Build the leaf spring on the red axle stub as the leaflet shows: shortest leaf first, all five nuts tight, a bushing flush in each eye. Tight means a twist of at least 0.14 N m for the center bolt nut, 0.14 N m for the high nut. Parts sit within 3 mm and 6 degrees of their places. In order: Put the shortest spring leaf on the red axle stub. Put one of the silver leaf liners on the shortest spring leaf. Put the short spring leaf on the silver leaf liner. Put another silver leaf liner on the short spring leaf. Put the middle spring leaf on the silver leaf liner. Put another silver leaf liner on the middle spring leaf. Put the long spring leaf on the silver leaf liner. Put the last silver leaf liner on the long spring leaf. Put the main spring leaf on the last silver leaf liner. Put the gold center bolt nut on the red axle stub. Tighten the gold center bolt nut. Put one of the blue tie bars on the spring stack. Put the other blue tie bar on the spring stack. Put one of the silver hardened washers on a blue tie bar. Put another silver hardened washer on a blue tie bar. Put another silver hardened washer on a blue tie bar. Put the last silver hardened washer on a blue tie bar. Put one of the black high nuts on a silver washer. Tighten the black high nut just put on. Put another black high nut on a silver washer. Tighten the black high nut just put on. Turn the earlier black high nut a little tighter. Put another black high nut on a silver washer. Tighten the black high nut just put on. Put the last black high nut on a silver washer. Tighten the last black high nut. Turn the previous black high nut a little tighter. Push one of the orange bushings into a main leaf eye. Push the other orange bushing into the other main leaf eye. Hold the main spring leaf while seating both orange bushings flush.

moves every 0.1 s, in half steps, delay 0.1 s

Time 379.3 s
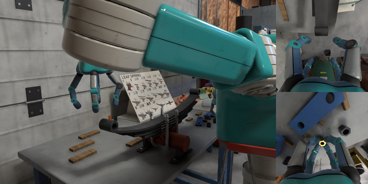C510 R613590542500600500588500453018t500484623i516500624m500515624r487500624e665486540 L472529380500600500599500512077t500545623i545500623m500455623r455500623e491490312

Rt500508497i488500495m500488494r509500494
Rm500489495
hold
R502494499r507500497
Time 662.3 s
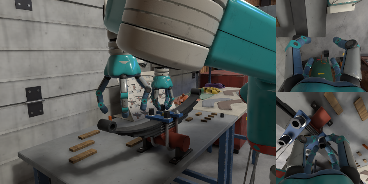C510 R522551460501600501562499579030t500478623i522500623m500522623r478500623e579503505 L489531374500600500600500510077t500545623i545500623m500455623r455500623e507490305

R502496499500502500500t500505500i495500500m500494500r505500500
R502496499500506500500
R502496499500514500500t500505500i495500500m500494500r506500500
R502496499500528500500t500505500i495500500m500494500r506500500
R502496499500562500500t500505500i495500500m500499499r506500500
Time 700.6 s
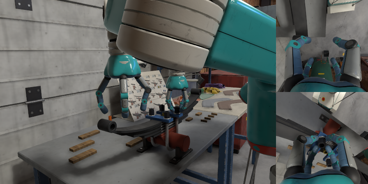C510 R535551449500600500425500433031t500478623i522500623m500522623r479500623e579505506 L489531374500600500600500510077t500545623i545500623m500455623r455500623e507491305

R502496499500490500500
hold
hold
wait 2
R502498499
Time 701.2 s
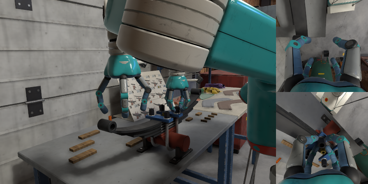C510 R536551449500600500433500426031t500478623i522500623m500522623r479500623e580505506 L489531374500600500600500510077t500545623i545500623m500455623r455500623e507491305

R502500499
hold
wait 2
Rt500505500i495500500m500496500r504500500
R502496499500504500500
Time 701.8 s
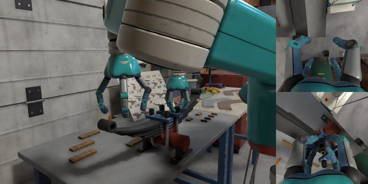C510 R536551449500600500433500426031t500478623i522500623m500522623r479500623e580505506 L489531374500600500600500510077t500545623i545500623m500455623r455500623e507491305

R502496499500514500500t500505500i495500500m500496500r504500500
R502496499500530500500t500505500i495500500m500496500r504500500
R502496499500566500500t500505500i495500500m500496500r504500500
R502496499500598500500t500499500i495500500m500496500r505500500e500508500
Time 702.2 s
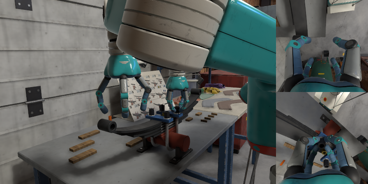C510 R536551449500600500424500435021t500483623i517500623m500518623r483500623e580505506 L489531374500600500600500510077t500545623i545500623m500455623r455500623e507491305

R502496499500612500500i494500500m500501500r503500500
R500498500500616500500t500506498i494500497m500495498r506500497
R502498499499618498500t500512495i486500492m500486493r514500492
R502498499499618498500t500517491i478500485m500478487r522500486
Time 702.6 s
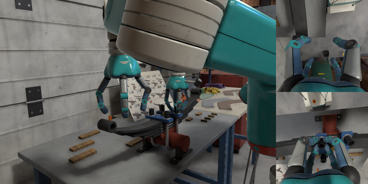C510 R535551449500600500400500509019t500484623i514500624m500516623r484500624e579506506 L489531374500600500600500509077t500545623i545500623m500455623r455500623e507491305

R502496499500616500500t500517491i476500484m500477486r524500485
R502496499500616500500
R503496500500616500500t500516491
R503496500500618500500
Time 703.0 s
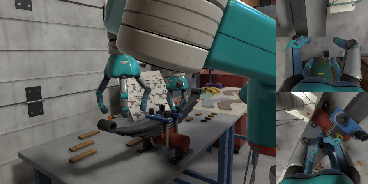C510 R535552449500600500444500583014t500487623i513500623m500514622r485500623e579506506 L489531374500600500600500510077t500545623i545500623m500455623r455500623e507491305

R502496499499618498500e500506500
R502496499499616498500
R503496497500616500500
R503496497502618499500
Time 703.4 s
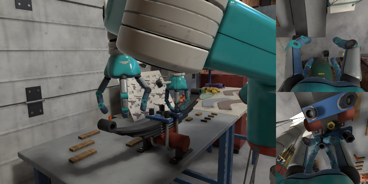C510 R535552449500600500540500592014t500487623i513500623m500514622r485500623e580507506 L489531374500600500600500509077t500545623i545500623m500455623r455500623e507491305

R503494497502616499500
R503494497500616500500e500506500
R503496497500616500500
R502496496499616498500
